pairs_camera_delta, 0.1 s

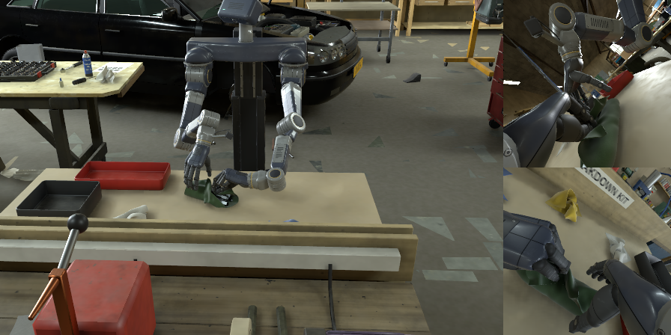R -191 50 1906, 5 87 50, -45 46 -76, 92, tips 15 -7 124, 21 100 125, 4 100 125, -13 101 121, -27 97 106. L -130 83 1877, -72 61 33, 67 74 7, 0, tips 13 -41 125, 25 -46 124, 6 -52 126, -10 -43 56, -22 -42 51. Base. Camera 1744, -1 -90 -43

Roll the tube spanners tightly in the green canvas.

R: position x=+0 y=+5 z=+3 rotation rx=-0.5 ry=-0.1 rz=+0.2 grip=+1 thumb thumb_x=+0 thumb_y=+0 thumb_z=+0 index index_x=+0 index_y=+0 index_z=+0 middle middle_x=+0 middle_y=+0 middle_z=+0 ring ring_x=+0 ring_y=+0 ring_z=+0 little little_x=-1 little_y=+3 little_z=-2 | L: position x=+0 y=+0 z=+0 thumb thumb_x=+5 thumb_y=-31 thumb_z=-15 index index_x=-6 index_y=+11 index_z=-6 middle middle_x=-2 middle_y=+16 middle_z=-9 ring ring_x=+0 ring_y=+0 ring_z=+0 little little_x=+0 little_y=+0 little_z=+0 | base forward=+0 left=+0 turn_left=+0.0
